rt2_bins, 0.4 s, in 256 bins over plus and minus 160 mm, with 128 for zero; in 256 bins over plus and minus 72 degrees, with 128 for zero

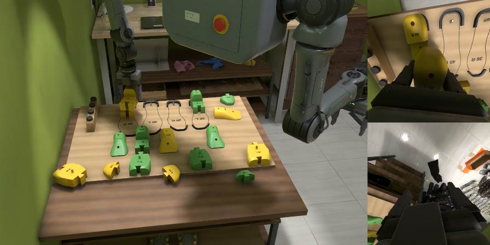R 425 -277 162, 0 0 -100, 0 -100 0, 94. L 62 537 131, 0 0 -100, 53 -85 0, 65. Base. Camera -768 -568 892, 61 57 -55, 68 -73 -1

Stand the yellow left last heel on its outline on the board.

0 128 128 128 128 128 128 0 202 129 113 128 128 153 105 128 128 128
